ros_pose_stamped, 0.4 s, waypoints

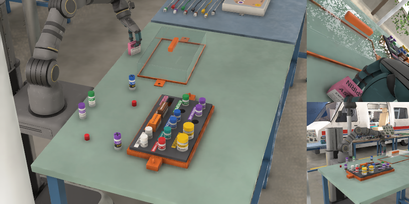R 245 446 51, 0 0 -100, 85 -52 0, 21, tips 13 23 105, 18 56 105, 4 56 105. Camera 1003 -1361 1120, -29 77 -58, 94 34 -1
pose: {position: {x: 0.2445, y: 0.4462, z: 0.0506}, orientation: {x: 0.873, y: 0.488, z: -0.001, w: 0.002}}
gripper: {position: 0.0207}
thumb: {thumb_x: 0.0131, thumb_y: 0.0226, thumb_z: 0.1046}
index: {index_x: 0.0181, index_y: 0.0560, index_z: 0.1050}
middle: {middle_x: 0.0038, middle_y: 0.0558, middle_z: 0.1050}

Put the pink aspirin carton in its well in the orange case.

pose: {position: {x: 0.2446, y: 0.4462, z: 0.0507}, orientation: {x: 0.873, y: 0.488, z: -0.001, w: 0.002}}
gripper: {position: 0.0026}
thumb: {thumb_x: 0.0132, thumb_y: 0.0267, thumb_z: 0.1038}
index: {index_x: 0.0181, index_y: 0.0532, index_z: 0.1052}
middle: {middle_x: 0.0028, middle_y: 0.0540, middle_z: 0.1052}
